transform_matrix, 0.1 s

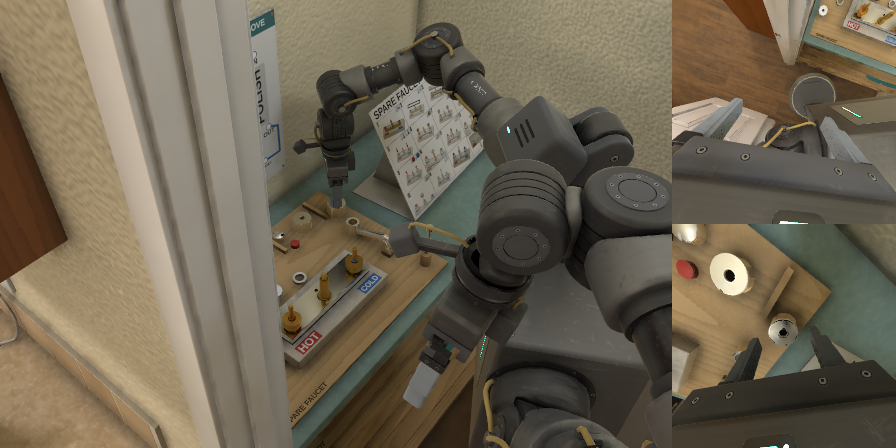R 483 -529 71, 0 1 -100, 33 -94 0, 66. L 196 244 553, 21 2 -98, -36 -93 -10, 110. Base. Camera 217 658 1129, 16 -70 -69, -98 -21 0
right matrix: 0.945 0.327 0.004 0.483 0.327 -0.945 0.006 -0.529 0.005 -0.004 -1.000 0.071; gripper: 0.066
left matrix: 0.910 -0.358 0.209 0.196 -0.370 -0.929 0.022 0.244 0.186 -0.097 -0.978 0.553; gripper: 0.110
base: 0.000 0.000 0.000

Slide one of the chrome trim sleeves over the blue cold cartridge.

right matrix: 0.945 0.328 0.005 0.482 0.328 -0.945 0.005 -0.528 0.006 -0.004 -1.000 0.064
left matrix: 0.910 -0.358 0.209 0.196 -0.370 -0.929 0.021 0.244 0.186 -0.096 -0.978 0.554
